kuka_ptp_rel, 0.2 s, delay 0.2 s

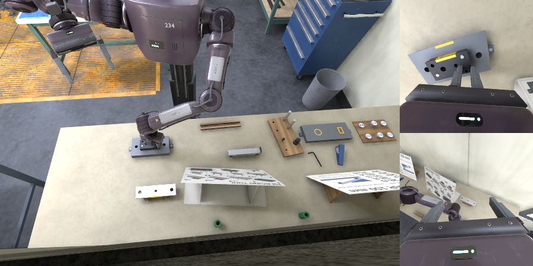R joints 130 66 -80 126 -71 19 -59, 451 -128 1477, 57 49 -65, 69 -72 6, 110. L joints 58 4 -88 70 -77 -30 145, 413 -43 922, 0 1 -100, 12 99 1, 19. Torso joints 923. Base. Camera 836 254 1922, -47 -6 -88, -16 99 2

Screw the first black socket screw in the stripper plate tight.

L: PTP_REL {A1 0.05, A2 0.08, A3 0.03, A4 0.02, A5 -0.02, A6 0.06, A7 -0.06}
L: GRIP(0.0)
